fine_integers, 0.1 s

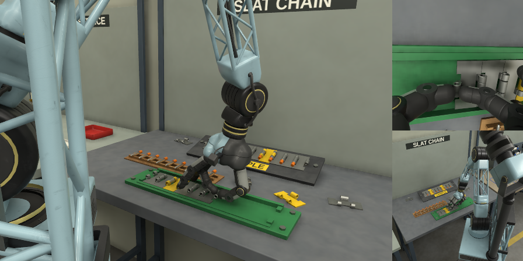R 318 -405 25, 15 15 -98, 68 70 21, 4, tips 0 -16 159, 30 95 176, 0 12 161, -30 95 177. Camera -375 -205 394, 95 -19 -26, -19 -98 2
31819,-40457,2455,11454,28211,3048,386,0,-1555,15898,3034,9518,17627,0,1162,16072,-3034,9454,17658

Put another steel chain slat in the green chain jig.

31842,-40483,2446,11475,28205,3058,804,0,-1791,15890,3034,9552,17602,0,1387,16071,-3034,9446,17665
